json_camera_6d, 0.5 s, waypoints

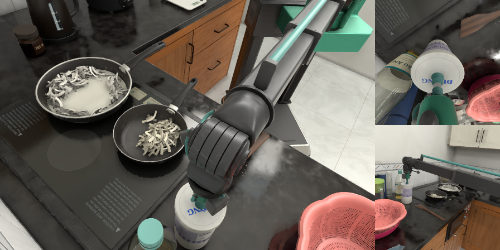R 25 155 476, -8 64 76, 80 -41 43, 0. Camera 612, 8 -64 -77
{"arm": {"position": [0.025, 0.155, 0.476], "rotation": [-0.591, -0.650, 0.478, 0.802, -0.412, 0.433], "gripper": 0.000}}

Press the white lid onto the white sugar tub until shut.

{"arm": {"position": [0.023, 0.169, 0.493], "rotation": [-0.591, -0.651, 0.476, 0.802, -0.415, 0.429], "gripper": 0.000}}
